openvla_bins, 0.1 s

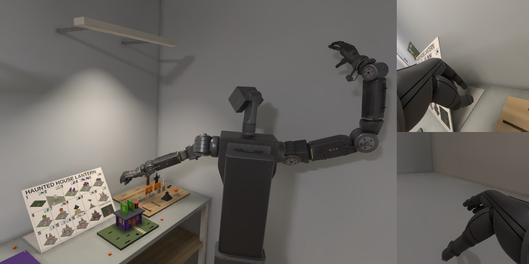R 629 -351 1136, -16 -16 97, -40 -89 -21, 81, tips 13 -10 103, 18 89 104, 3 90 105, -11 90 102, -24 88 86. L -474 322 1557, -51 82 26, 83 39 40, 7, tips 13 -25 105, 13 -53 106, 5 -36 62, -8 -33 55, -18 -33 50. Base. Camera 818, 6 -98 -21

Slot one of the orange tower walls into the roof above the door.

128 128 128 128 128 128 255 128 128 128 128 128 128 128 128 128 128 128 128 128 128 128 135 128 144 125 142 129 20 128 128 128 128 128 128 128 128 128 128 128 128 128 128 128 128 128 128
